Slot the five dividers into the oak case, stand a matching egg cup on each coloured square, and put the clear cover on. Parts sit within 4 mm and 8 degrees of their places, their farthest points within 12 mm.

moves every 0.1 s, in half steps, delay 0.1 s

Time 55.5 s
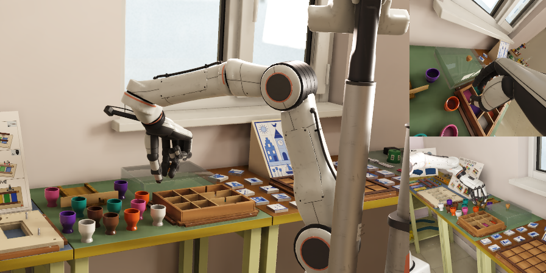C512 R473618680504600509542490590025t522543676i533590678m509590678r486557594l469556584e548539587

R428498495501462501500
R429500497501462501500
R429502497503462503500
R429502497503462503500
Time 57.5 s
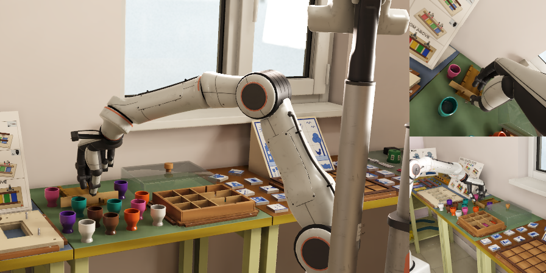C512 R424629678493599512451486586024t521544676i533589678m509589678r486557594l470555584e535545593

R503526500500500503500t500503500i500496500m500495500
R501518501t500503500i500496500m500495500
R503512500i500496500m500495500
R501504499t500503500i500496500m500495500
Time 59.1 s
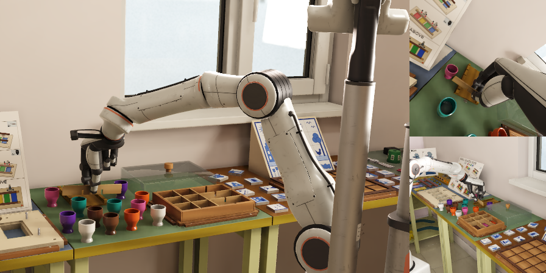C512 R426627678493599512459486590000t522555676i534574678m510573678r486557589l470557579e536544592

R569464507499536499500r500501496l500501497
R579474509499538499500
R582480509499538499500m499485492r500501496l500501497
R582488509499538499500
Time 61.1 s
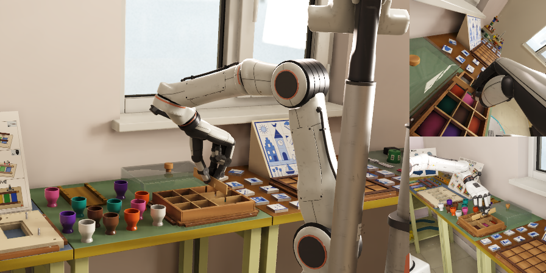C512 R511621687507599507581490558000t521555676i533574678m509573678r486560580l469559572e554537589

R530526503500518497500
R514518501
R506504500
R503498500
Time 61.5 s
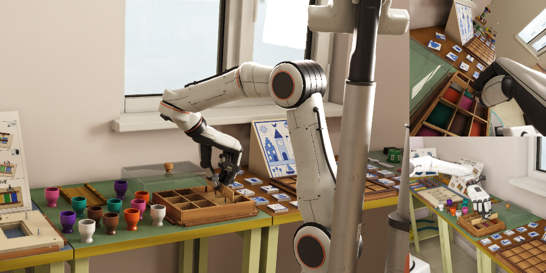C512 R516625688509599506587489549000t522555676i533574678m509573678r486560580l469559572e553538591

hold
hold
R504502502494494503500
R506506503489488502500
R506508503493490501500
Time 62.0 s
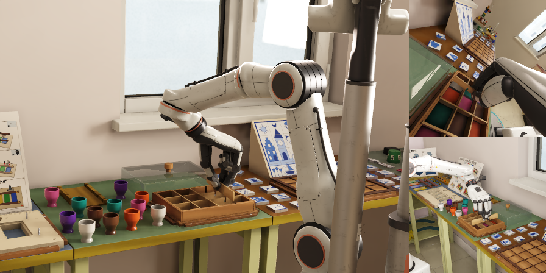C512 R516626688509600504586490550000t521555676i533574678m509573678r486560580l469559572e553538592

R503508500
R501506499
R499502499
R500502497
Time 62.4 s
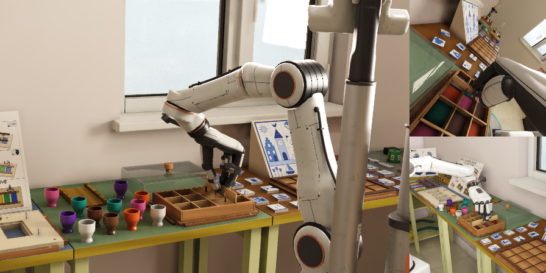C512 R517628688508600501584492554000t522555676i533574678m509573678r486560580l469559572e554538592

hold
R506500497
R506502500
R503502503t502530487m498486493r500501499
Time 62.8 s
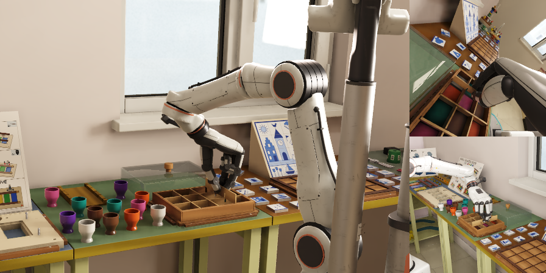C512 R517628688508600501584492554000t522555676i533574678m509573678r486560580l469559572e554538592

R500502503
R500502500
R500504497
R500508497
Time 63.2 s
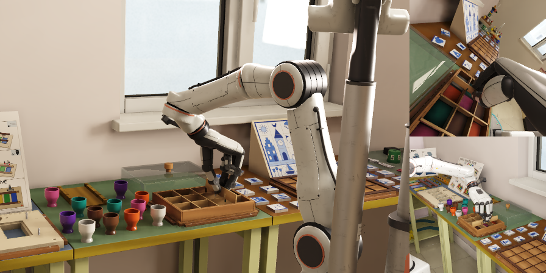C512 R517629688508600501584492554000t521555676i532574678m509573678r486561579l469559572e553538592

R501510499
R501512499
R501512499499500501500
R501512499
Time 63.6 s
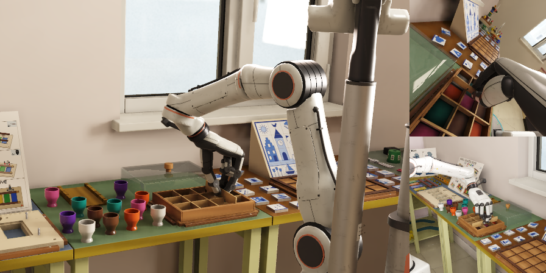C512 R517630688508600501584492554000t521555676i532574678m509573678r486561579l469559572e553538592

R501510499
R501510499
R501510499
R501512499
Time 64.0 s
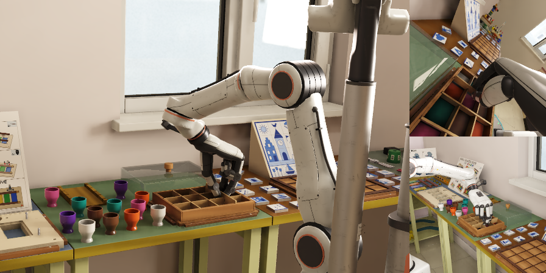C512 R517633688508600501584493554000t521555676i532575678m509573678r486561579l469559572e553538593

R501510499
R501506499
hold
hold
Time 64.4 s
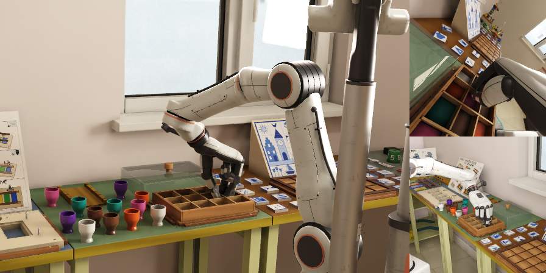C512 R517634688508600501584493554000t521555676i533575678m509573678r486561579l469559572e552539593

hold
Rt500515495i499492497m500492497
R501498499t499500500i500499500m500499500
Rt500499500i500501500m500501500
Rt500499500i499502500m499502500
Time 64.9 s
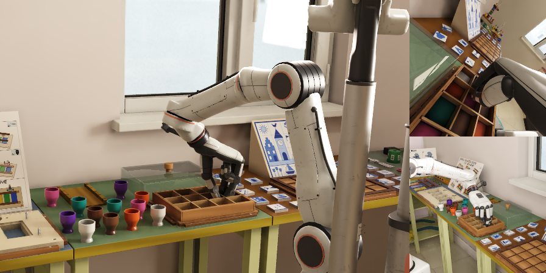C512 R517634688508600501584493554000t521553676i533575678m509574679r486561579l469559572e552539593

R501498499t500499499i499502499m500502499
R501492499t500498499i500503499m500503499
R501474499500498500500t500491500i500509500m500511500r500500504l501498504
R499454499500496500500t500486501i501514501m500516500r500498505l500498504
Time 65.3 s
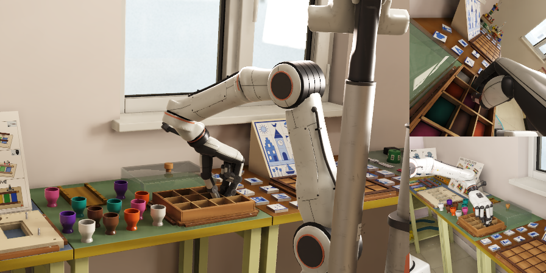C512 R517634688508600501584493555005t521551675i532579677m509577678r486561580l469559572e553539593

R486438491500488500500t500483501i501517501m500518500r500497510l501498508
R468434480500478500500t500483501i501518500m500517500l501498506
R448438464500472503500t500483500i500517500m500516500r500500505l500500504
R430450453500468503500t500490500i500511500m500511500r500500503l500500502
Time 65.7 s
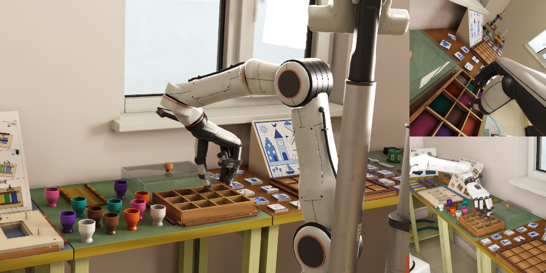C512 R512621685507600502576493564048t521531677i533600678m509600678r486558590l470556581e556537588

R420464448499468501500t500497500r500500503l500500503
R415474445499466501500
R416482444499468501500r500499502
R415486442498468504500l501500501
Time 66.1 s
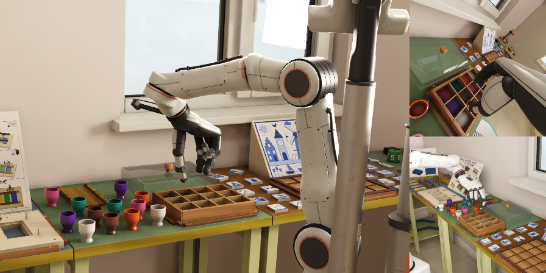C512 R494613674507600503558494581062t521525677i533608678m509609678r486558593l469556584e557536582

R413490444498466504500
R412494445498466504500
R411496444497468503500
R413498444497468503500
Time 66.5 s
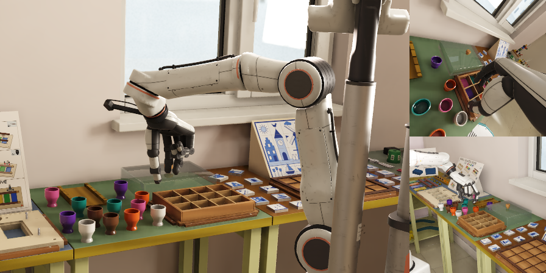C512 R475612662505600504537494593062t521525677i533608678m509609678r486557594l470556585e556535580

R412500442497466506500
R413502444497466506500
R413502444498468504500
R411504444498468504500
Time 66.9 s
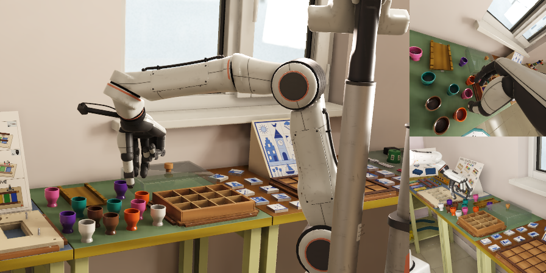C512 R456612650503600504513496599062t521525677i533608678m509609678r486557594l470556585e552536579

R412508442497466506500
R413510444497466506500
R413514444498466504500
R415520448498468504500
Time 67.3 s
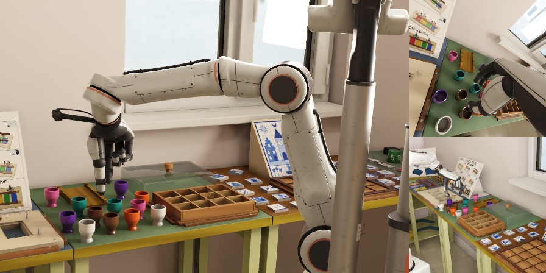C512 R436613637501600504488497599062t521525677i533608678m509609678r486557594l470556585e545538578

R424528453498470504500
R435536459497472506500
R460540474497480506500
R483538491498488504500
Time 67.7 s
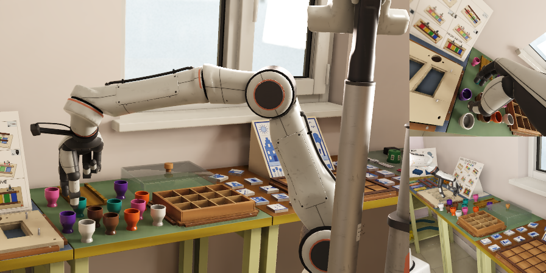C512 R420620627500600503467497594062t521525677i533608678m509609678r486557594l470556585e538541577

R497524500
R501508501500498503500
R503498500
R503496500499500501500
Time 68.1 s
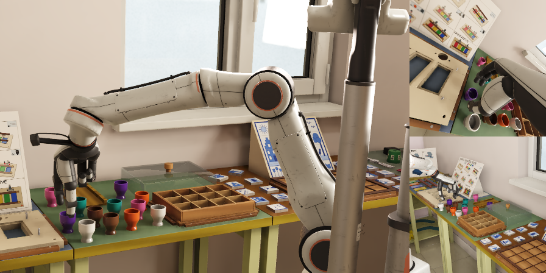C512 R419625627498600503463497593062t521525677i533608678m509609678r486557594l470556585e537541577

hold
hold
R503510500t500503500i500497500m500497500
R504522499t500505500i500494500m500495500
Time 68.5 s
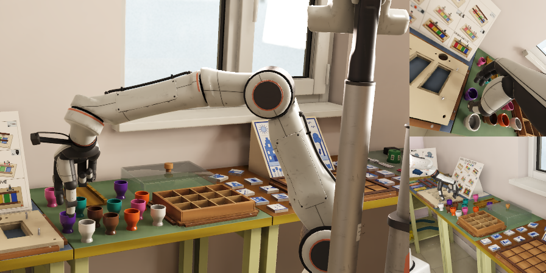C512 R419625626498600502463497593062t521525677i533608678m509609678r486557594l470556585e537541578

R504528499t500505500m500495500
R503522500t500505500i500494500m500495500
R503516500t500504500i500494500m500495500
R503508500t500504500i500494500m500495500
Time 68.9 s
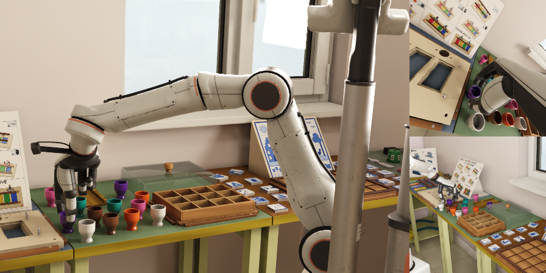C512 R419630626498600502463497593049t521531677i533600678m509602678r486557594l470556585e536542578

Rt500505500i500494500m500495500
Rt500505500i500494500m500495500
Rt500505500i500494500m500495500
Rt500505500i500494500m500495500
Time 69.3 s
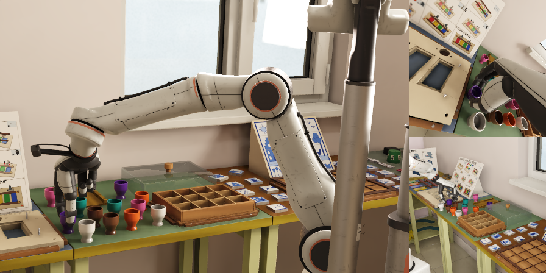C512 R419631626498600502463497593036t521536677i533593678m509595678r486557594l470556585e536542578

Rt500500499i500499500m500495500
R501496501m500495500
R504478502500496500500i500500499m500494500
R510454505500492500500t500507499i500495499m500499499r500500499l500500499
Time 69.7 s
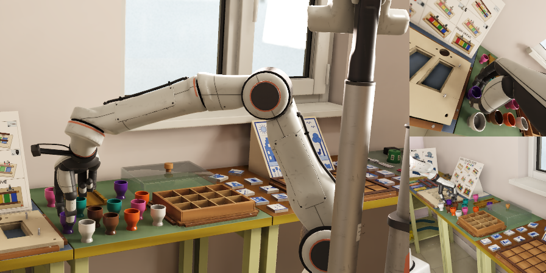C512 R419631626498600502463497593034t521535676i534591679m509590679r486557594l470556585e536542578

R528434513500488500500t501513498i500493498m500499498r500500496l500500496
R546430523500486500500t500511498i499494499l501500496
R568436533500482500500t501511498m500497498r500500496l501501496
R583450538500480500500t501511498i499493498m500496498r500500496l501501496
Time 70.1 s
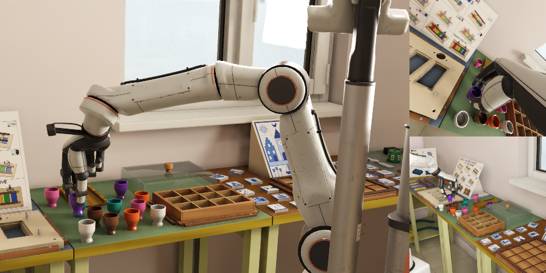C512 R426618630498600502454497589031t521538676i534591678m509590678r486557590l470556581e544538577

R591462544500480500500t502512498i499492498m500495499r500500496
R596472545500480500500t502513497i499491497m500495498r500501496l500501497
R597480547499480499500t502514497i498492498r500501496l500501497
R598484548499480499500m500495498r500501496l500501497
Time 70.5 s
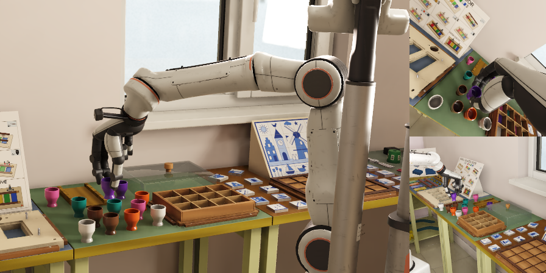C512 R446610639497600502440497580031t521538677i534590678m509590677r486557585l470558577e563534575

R598490548500480500500r500501496l500501497
R600492547500478500500
R598494546500480497500i499491498r499502498l500501498
R597498547500480497500
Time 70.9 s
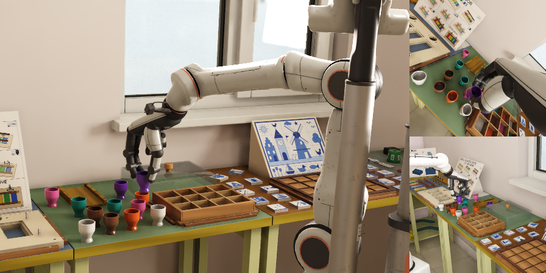C512 R467608649496600501428496570031t521538677i534590678m509590677r486558581l469559573e577534568

R598500548500478497500
R600502547499478499500r500502499
R598502546499480499500
R596504545500480497500
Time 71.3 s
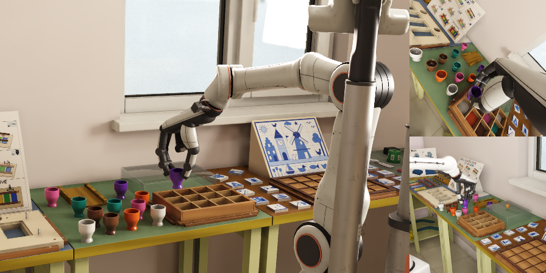C512 R488609660496600501418496558031t521538677i534590679m509590677r486560580l469559572e580534561

R597506547500478497500
R598510548500478497500
R594514547499480499500
R596518545499478499500
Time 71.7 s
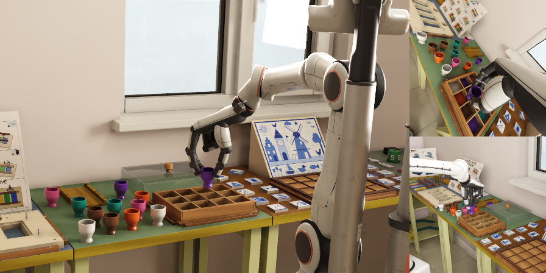C512 R509610670496600502410495544031t521538677i534590679m509590677r486561579l469559572e576534561

R590526542499478496500
R579534539499480496500
R554540527497486497500
R533538516499490499500
